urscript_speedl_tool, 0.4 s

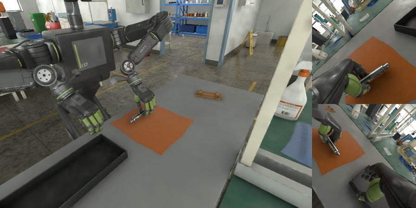R -244 396 480, 0 100 0, 95 0 -30, 39, tips 15 20 124, 21 74 125, 4 75 125, -12 75 122, -28 77 109. L -66 459 657, -1 100 1, -76 -1 64, 20, tips 15 -28 124, 21 -63 125, 4 -63 125, -12 -63 122, -27 -60 109. Base. Camera 1286, -1 53 85, 100 1 0

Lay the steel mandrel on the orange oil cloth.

speedl(in_tool([0.000, 0.000, 0.000, 0.00, 0.00, 0.00]), a=5) # right
rq_move(150) # right
set_thumb([0.000, 0.000, 0.000]) # right
set_index([0.000, 0.000, 0.000]) # right
set_middle([0.000, 0.000, 0.000]) # right
set_ring([0.000, 0.000, 0.000]) # right
set_little([0.000, 0.000, 0.000]) # right
speedl(in_tool([0.007, -0.003, 0.012, 0.00, 0.00, 0.00]), a=5) # left
rq_move(242) # left
set_thumb([0.000, 0.000, 0.000]) # left
set_index([0.000, 0.000, 0.000]) # left
set_middle([0.000, 0.000, 0.000]) # left
set_ring([0.000, 0.000, 0.000]) # left
set_little([0.000, 0.000, 0.000]) # left
set_base([0.000, 0.000, 0.000])
